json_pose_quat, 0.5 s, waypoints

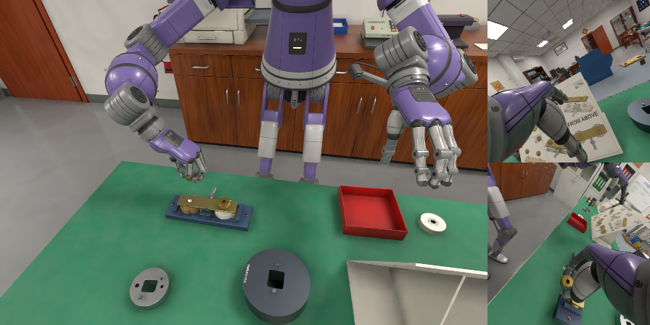R 468 -225 82, 0 -2 -100, 5 100 -2, 19, tips 15 30 124, 24 65 125, 6 63 125, -10 43 56. L 530 217 227, 43 2 -90, -88 -22 -42, 96, tips 15 12 123, 21 -106 124, 4 -106 125, -13 -107 122. Base. Camera 912 40 534, -74 -20 -65, -22 97 -5
{"right": {"position": [0.468, -0.225, 0.082], "rotation": [0.000, -0.024, -1.000, 0.009], "gripper": 0.019, "thumb": [0.015, 0.030, 0.124], "index": [0.024, 0.065, 0.125], "middle": [0.006, 0.063, 0.125], "ring": [-0.010, 0.043, 0.056]}, "left": {"position": [0.530, 0.217, 0.227], "rotation": [0.142, -0.763, 0.608, -0.165], "gripper": 0.096, "thumb": [0.015, 0.012, 0.123], "index": [0.021, -0.106, 0.124], "middle": [0.004, -0.106, 0.125], "ring": [-0.013, -0.107, 0.122]}, "base": [0.000, 0.000, 0.000]}

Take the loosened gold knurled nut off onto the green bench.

{"right": {"position": [0.433, -0.233, 0.025], "rotation": [0.001, -0.209, -0.978, 0.004], "gripper": 0.005, "thumb": [0.016, 0.043, 0.121], "index": [0.022, 0.057, 0.123], "middle": [0.006, 0.056, 0.123], "ring": [-0.010, 0.042, 0.057]}, "left": {"position": [0.530, 0.218, 0.227], "rotation": [0.143, -0.764, 0.608, -0.165]}}
